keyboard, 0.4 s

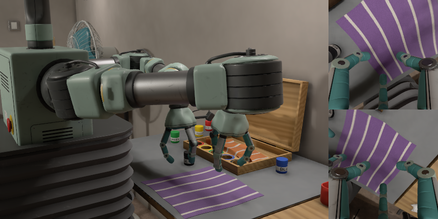R 158 346 913, -5 98 20, 46 20 -87, 62, tips 0 -39 147, 34 20 146, -33 19 147. L 55 381 1033, 9 98 -18, 47 -20 -86, 62, tips 0 39 146, 33 -19 146, -33 -19 147. Base. Camera 451, 0 22 98, 100 1 0

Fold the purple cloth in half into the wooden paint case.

R> a15 f29 s20 q1 j1
